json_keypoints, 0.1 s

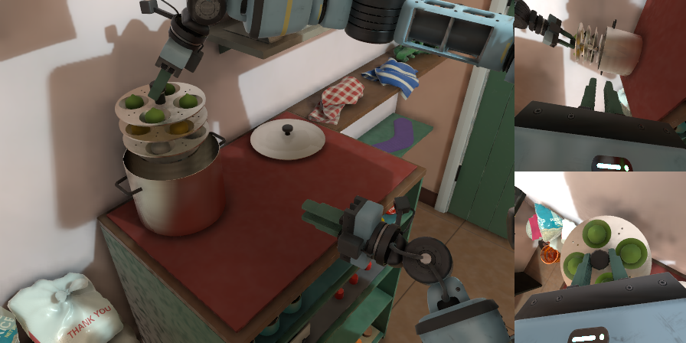R 759 -183 320, 55 14 -82, 25 -97 0, 30. L 414 -59 180, 95 -31 -1, -1 1 -100, 16. Base. Camera 304 495 699, 28 -75 -60, -95 -32 -4
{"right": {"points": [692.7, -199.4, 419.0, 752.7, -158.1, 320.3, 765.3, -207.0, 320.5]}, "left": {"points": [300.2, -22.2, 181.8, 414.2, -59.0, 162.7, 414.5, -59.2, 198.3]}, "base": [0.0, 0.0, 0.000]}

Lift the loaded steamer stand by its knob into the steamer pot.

{"right": {"points": [688.4, -198.0, 414.7, 752.5, -171.3, 316.3, 757.6, -191.1, 316.4]}, "left": {"points": [299.1, -22.0, 182.1, 413.1, -58.7, 163.1, 413.4, -59.0, 198.7]}}
